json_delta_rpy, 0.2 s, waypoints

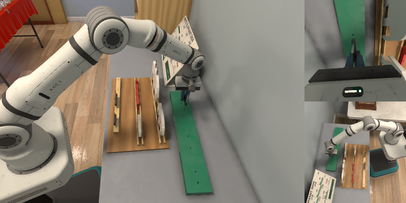R 719 24 112, -1 1 -100, -92 38 1, 9. Base. Camera 303 -446 732, 31 60 -73, 90 -43 3

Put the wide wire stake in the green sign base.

{"arm": {"position": {"x": 4.0, "y": -4.5, "z": -19.2}, "rotation": {"roll": -0.1, "pitch": -0.3, "yaw": 0.0}, "grip": 0.00}, "base": {"forward": -0.6, "left": 0.0, "turn_left": 0.0}}
